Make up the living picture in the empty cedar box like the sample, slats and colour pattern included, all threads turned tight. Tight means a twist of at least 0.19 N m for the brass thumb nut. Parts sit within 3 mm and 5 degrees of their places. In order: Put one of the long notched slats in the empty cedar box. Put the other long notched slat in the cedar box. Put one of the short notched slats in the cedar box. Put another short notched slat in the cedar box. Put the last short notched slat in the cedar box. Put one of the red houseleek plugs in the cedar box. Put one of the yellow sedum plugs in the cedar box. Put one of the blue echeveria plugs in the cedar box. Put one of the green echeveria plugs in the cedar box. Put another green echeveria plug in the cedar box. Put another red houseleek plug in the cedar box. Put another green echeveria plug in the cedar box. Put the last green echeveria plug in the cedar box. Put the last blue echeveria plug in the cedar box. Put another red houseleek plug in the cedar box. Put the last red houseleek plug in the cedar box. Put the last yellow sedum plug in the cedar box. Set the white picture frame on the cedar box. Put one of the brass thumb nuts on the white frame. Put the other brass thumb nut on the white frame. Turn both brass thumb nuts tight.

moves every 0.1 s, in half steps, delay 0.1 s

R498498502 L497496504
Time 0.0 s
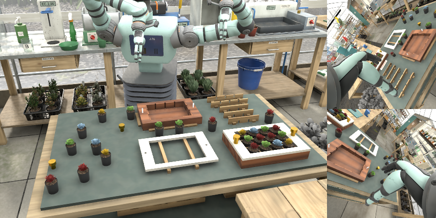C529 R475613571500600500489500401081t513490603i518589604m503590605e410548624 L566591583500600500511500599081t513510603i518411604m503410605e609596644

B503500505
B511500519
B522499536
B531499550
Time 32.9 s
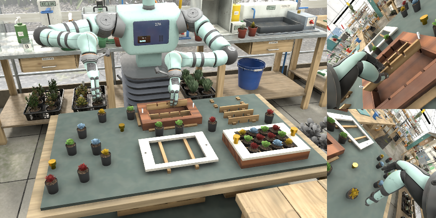C529 R432632522500600500520500402081t513490603i518589604m503590605e364592586 L510659543492599490484508598001t513470604i517457605m503457606e580621597

L502498500501498496500
hold
L499498504500500500500
L501500506500504500500
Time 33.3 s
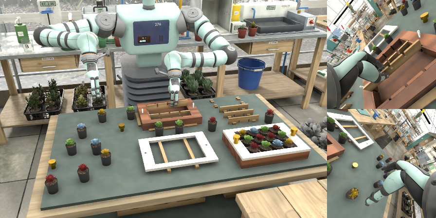C529 R432632522500600500520500402081t513490603i518589604m503590605e364592586 L510659543494599491483508598001t513470604i517457605m503457606e579621596

L501500504
L500500502500500498500
L500498502500498498500
hold
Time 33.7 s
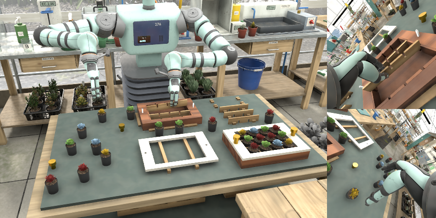C529 R432632522500600500520500402081t513490603i518589604m503590605e364592586 L510660543495599491485508599001t513470604i517457605m503457606e579621596

hold
L500494502497500504500
L500490502
L502490502
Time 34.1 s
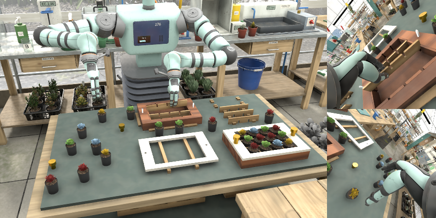C529 R432632522500600500520500402081t513490603i518589604m503590605e364592586 L510659543494599491484508598001t513470604i517457605m503457606e579621596

L502492500500500502500
hold
L500498502t500489497
L501500504497500504500
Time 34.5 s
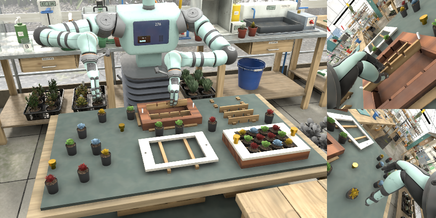C529 R432632522500600500520500402081t513490603i518589604m503590605e364592586 L510658543493599490484509598001t513470604i517457605m503457606e580621597

L502502502497500505500
L502500500499502504500
L502498500500502502500
L502498502500500502500
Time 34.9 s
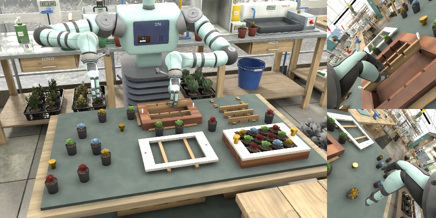C529 R432632522500600500520500402081t513490603i518589604m503590605e364592586 L510659543491599489485509598000t512470604i517456605m503457606e581621598

L501500506500496502500
L503500505500498502500
hold
L502498500
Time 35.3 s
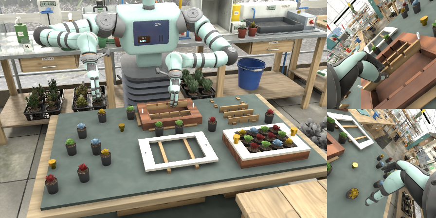C529 R432632522500600500520500402081t513490603i518589604m503590605e364592586 L510659543490599489483509598000t512470604i517456605m503457606e581622598

hold
L502498502
hold
hold
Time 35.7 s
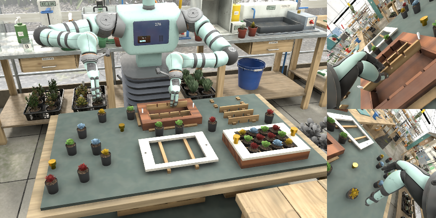C529 R432632522500600500520500402081t513490603i518589604m503590605e364592586 L510660543489599489484509598000t512470604i517456605m503457606e581622598

L502502502
L502506502
L502510502
L502512502
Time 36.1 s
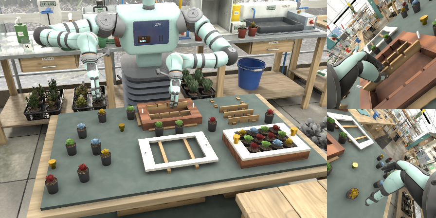C529 R432632522500600500520500402081t513490603i518589604m503590605e364592586 L510661543489599489484509598000t512470604i517456605m503457606e581623598

L502514502
L502514502
L502510502
L500508502
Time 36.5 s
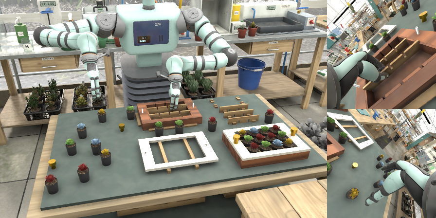C529 R432632522500600500520500402081t513490603i518589604m503590605e364592586 L510664543489599489484509598001t512470604i517456605m503457606e581624599

hold
L502500502
hold
hold
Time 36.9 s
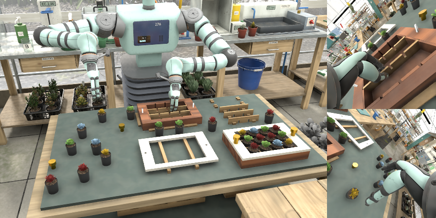C529 R432632522500600500520500402081t513490603i518589604m503590605e364592586 L510666543489599489484509598000t512470604i518456605m503457606e581625600

L502500502t501492497i500504498m500503499
Lt500497499i500501499m500501499
Lt500501500i500499500m500499500
Lt500502500i500499500m500499500
Lt500502500i500498500m500498500
L502496502t500502500i500498500m500497500
L502494502t500505500i500493500m500493500
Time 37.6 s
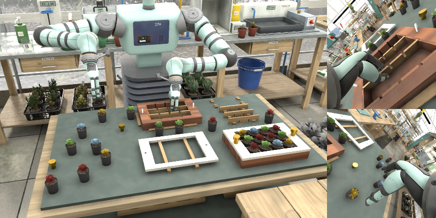C529 R432632522500600500520500402081t513490603i518589604m503590605e364592586 L510666543489599489484509598005t512472604i518455605m503455606e581625600

L502490502t500510500i500488500m500487499
L502476502t500510500i500487500m500487499
L502456502t500506500m500491500
L505432503e509462484
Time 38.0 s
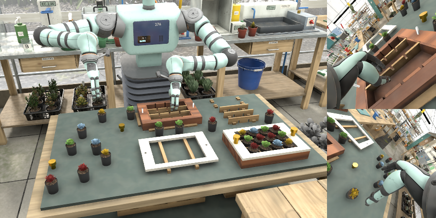C529 R432632522500600500520500402081t513490603i518589604m503590605e364592586 L510664543489599489484509598024t512480604i518444605m503444605e581624600

L518416504
L558436505502500498500
L600464508505498495500
L620484512505496495500
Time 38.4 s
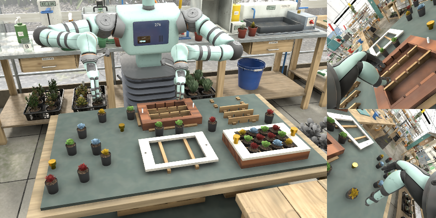C529 R431632522500600500520500402081t513490603i518589604m503590605e364592586 L519649544490599490484508598030t512482604i518439605m503440605e587616599

L624492511505496495500
L624496511507498493500
L622498510507498493500
L620498510505498495500
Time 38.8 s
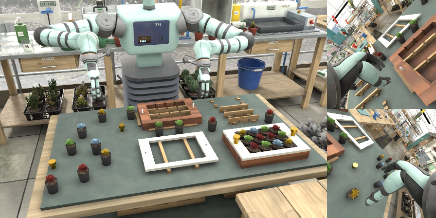C529 R432632522500600500520500402081t513490603i518589604m503590605e364592586 L546648546495600494482504598031t512482604i518439605m503440605e603608615

L622498510505498495500
L622500512505496493500
L616508511505496493500
L582534508505498497500
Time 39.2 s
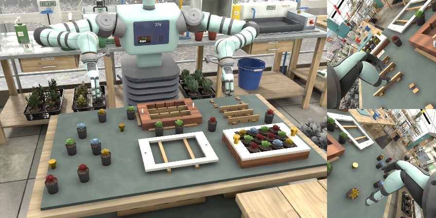C529 R432632522500600500520500402081t513490603i518589604m503590605e364592586 L573648549499600498480501598031t512482604i518439605m503440605e613600631

L544556505502500498500
L518552502
L504534501
L498514502
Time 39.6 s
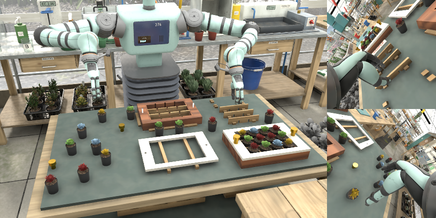C529 R432632522500600500520500402081t513490603i518589604m503590605e364592586 L583659549500600500480500598031t512482604i518439605m503440605e614602637

hold
hold
hold
L500498502
hold
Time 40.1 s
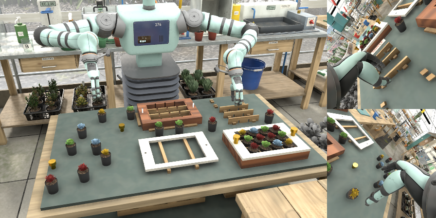C529 R432632522500600500520500402081t513490603i518589604m503590605e364592586 L582660549500600500480500598031t512482604i518439605m503440605e614603637

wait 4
L498496502
hold
hold
hold
L500514502t500495500i500504500m500505500
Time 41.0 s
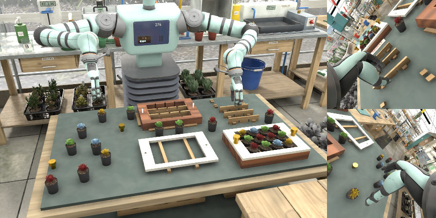C529 R432632522500600500520500402081t513490603i518589604m503590605e364592586 L582660549500600500480500598031t512482604i518439605m503440605e614603637

L498530502
L498532500500498500500t500495500i500504500m500506500
L498526500t500496500i500504500m500506500
L500514502t500496500i500504500m500506500
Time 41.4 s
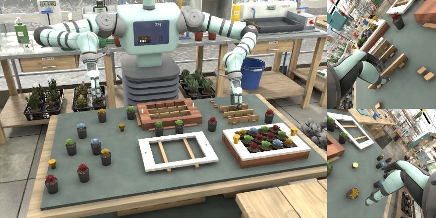C529 R432632522500600500520500402081t513490603i518589604m503590605e364592586 L582664549500600500480500598023t512479604i518443605m503444605e613606636

Lt500496500i500504500m500506500
Lt500496500i500504500m500506499
Lt500496500i500504500m500506499
Lt500496500i500504500m500505500
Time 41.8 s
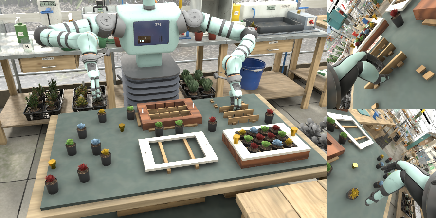C529 R432632522500600500520500402081t513490603i518589604m503590605e364592586 L582667549500600500479500598011t513473604i518448605m503452605e613608636

Lt500496500i500505500m500505500
Lt500496500i500505500m500499500
L500496502t500501500i500505500e501492496
L500482502t500501500i500505500
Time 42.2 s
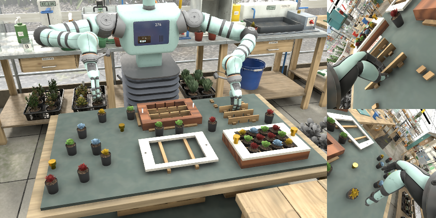C529 R432632522500600500520500402081t513490603i518589604m503590605e364592586 L582667549500600500479500598004t513471605i518453605m503455606e613608636

L500464502t500495499i500502499m501504499
L500440502t501489497i499503498m501505499
L495420503500502500500t501486495i499505497m500506498
L482410500500510500500t501488496
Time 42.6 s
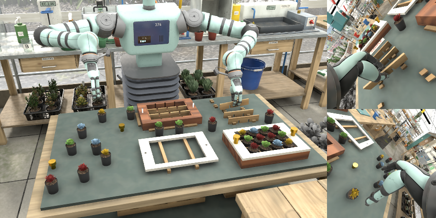C529 R432632522500600500520500402081t513490603i518589604m503590605e364592586 L582660549500600500479500598002t513469605i518455605m504455605e614603636

L464414497500522500500i500507497
L434446491500540500500m501505498
L407480486500554500500
L395496485502560500500
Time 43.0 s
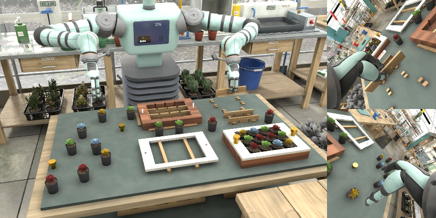C529 R432632522500600500520500402081t513490603i518589604m503590605e364592586 L574644548500600500496500600000t513468604i518455605m503456606e614596634

L394500487502562502500
L394500487500562502500
L396500487498562502500
L396498487500562502500
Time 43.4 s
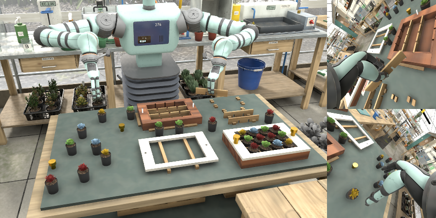C529 R432632522500600500520500402081t513490603i518589604m503590605e364592586 L551644544500600501542499591000t513468604i518455605m504456606e608602621

L396498487500562500500
L394500487500562500500
L397500486500562502500
L398500488500562502500
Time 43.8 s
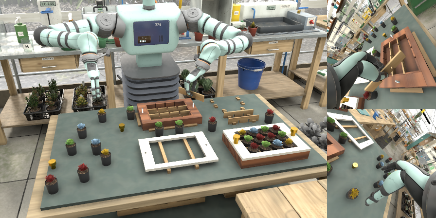C529 R432632522500600500520500402081t513490603i518589604m503590605e364592586 L530645541500600501575499566000t513468604i518455605m504456606e597607605

L404506489498558500500
L430528492498540500500
L462550496498522502500t500490497m500506497
L487548502498510502500
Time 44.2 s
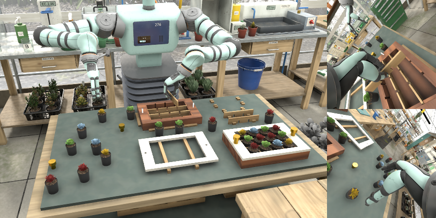C529 R432632522500600500520500402081t513490603i518589604m503590605e364592586 L507648537501600501597499525000t513468604i518455605m504456606e580611593

L499530504
L504514503
hold
hold
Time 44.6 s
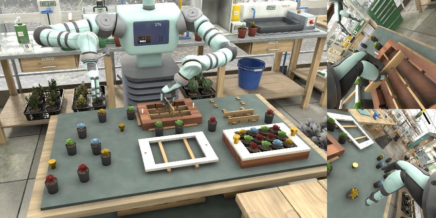C529 R432632522500600500520500402081t513490603i518589604m503590605e364592586 L505656537500600500598500520000t513469605i518455605m503456606e578616593

hold
hold
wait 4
L504498503
hold
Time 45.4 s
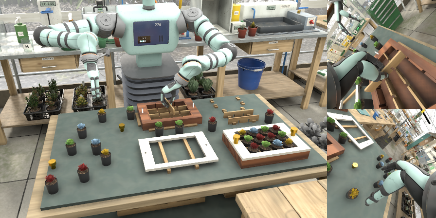C529 R432632522500600500520500402081t513490603i518589604m503590605e364592586 L505656537500600500598500521000t513469605i518455605m503456606e578616593

hold
hold
L501500504505508503500
L499502504509516506500
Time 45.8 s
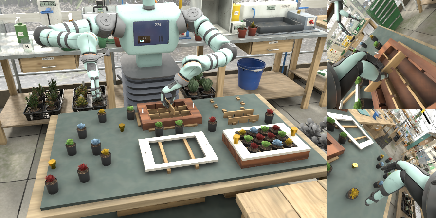C529 R432632522500600500520500402081t513490603i518589604m503590605e364592586 L506656537500600500598500521000t513469605i518455605m503456606e578616593

L499502504507514505500
L502502502505510505500
L502502502505506503500
L502502502
